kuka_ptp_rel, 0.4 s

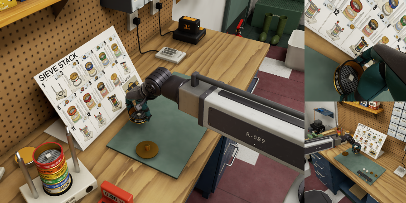R joints 5 85 54 -10 -49 2, 687 -72 74, -2 -14 -99, 99 -11 -1, 72, tips 15 2 122, 24 90 123, 6 89 123, -9 29 70, -16 30 60. Torso joints 700. Base. Camera 166 541 794, 46 -62 -64, -80 -60 0

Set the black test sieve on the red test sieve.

PTP_REL {A1 -2.01, A2 1.41, A3 11.8, A4 -1.71, A5 -1.83, A6 2.90}
GRIP(57.7)
SET_ring({ring_x 0.1, ring_y 0.2, ring_z -2.8})
